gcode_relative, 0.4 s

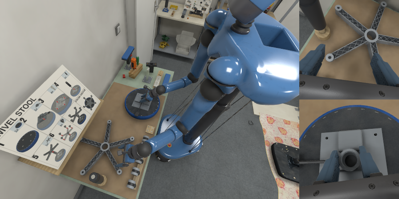R 460 -17 111, 64 2 -77, 3 -100 1, 41. L 470 513 224, 63 13 -77, 21 -98 0, 94. Base. Camera 310 678 1129, 7 -57 -82, -97 -22 7

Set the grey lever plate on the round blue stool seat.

T1 G91 G1 X1.0 Y0.2 Z-3.6 A0.4 B0.3 C0.0 S60.4
